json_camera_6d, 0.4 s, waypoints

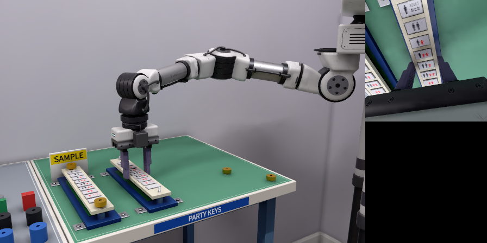R -119 131 891, 1 98 21, 86 -12 50, 47. Base. Camera 1186, -1 -98 -22
{"arm": {"position": [-0.119, 0.131, 0.891], "rotation": [-0.510, -0.176, 0.842, 0.860, -0.117, 0.497], "gripper": 0.047}, "base": [0.000, 0.000, 0.000]}

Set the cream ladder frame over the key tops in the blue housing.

{"arm": {"position": [-0.120, 0.134, 0.891], "rotation": [-0.511, -0.185, 0.840, 0.860, -0.118, 0.497], "gripper": 0.058}, "base": [0.000, 0.000, 0.000]}
